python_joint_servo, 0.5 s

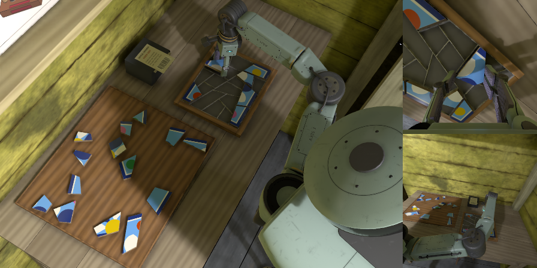R joints 73 106 -92 78 -74 92 -49, 721 -322 52, 0 0 -100, 81 -58 0, 59. Torso joints 563. Base. Camera 172 477 1267, 29 -39 -87, -70 -71 9
arm.servo_j([1.276, 1.848, -1.601, 1.369, -1.291, 1.599, -0.861])
arm.gripper.move(0.059)
torso.move(0.563)
base.move(0.000, 0.000, 0.000)

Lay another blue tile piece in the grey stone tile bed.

arm.servo_j([1.278, 1.839, -1.608, 1.378, -1.299, 1.588, -0.857])
arm.gripper.move(0.054)
